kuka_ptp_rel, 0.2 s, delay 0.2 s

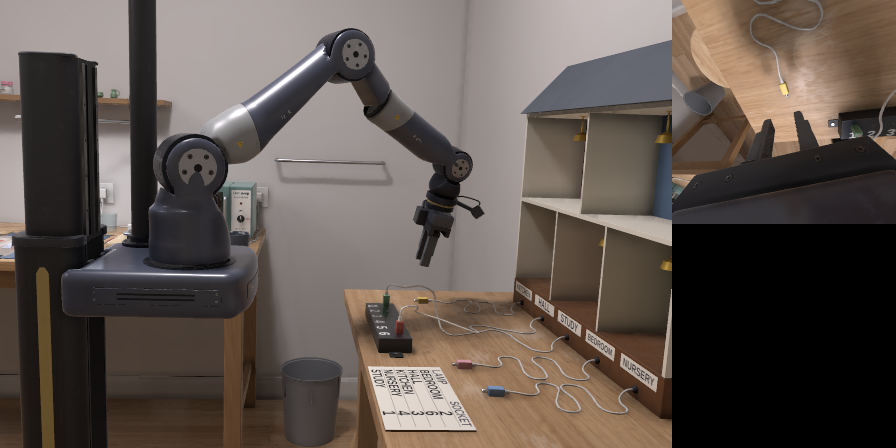R joints -23 59 63 14 66 12, 537 257 889, -20 16 -97, 5 -98 -17, 31. Torso joints 541. Base. Camera 265 -1107 1158, 5 99 -14, 100 -5 3

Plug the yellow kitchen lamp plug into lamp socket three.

PTP_REL {A1 -0.96, A2 8.15, A3 -12.29, A4 -2.19, A5 11.16, A6 2.34}
